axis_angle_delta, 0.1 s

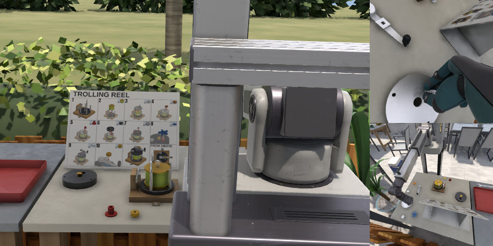R 797 84 39, 9 -33 -94, -23 91 -34, 2, tips 15 38 122, 23 53 121, 6 56 123, -8 29 70, -16 30 61. Base. Camera -747 208 621, 96 2 -29, 3 -100 3

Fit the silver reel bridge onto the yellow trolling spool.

position: 0.1 0.0 2.0; rotation: -0.96 0.12 -0.26 0.1; gripper: 0.0; thumb: 0.1 1.4 -0.6; index: -0.1 -0.6 -0.2; middle: 0.0 -0.9 -0.3; ring: 0.0 -0.1 -0.4; little: 0.0 0.1 -0.2
base: 0.0 0.0 0.0
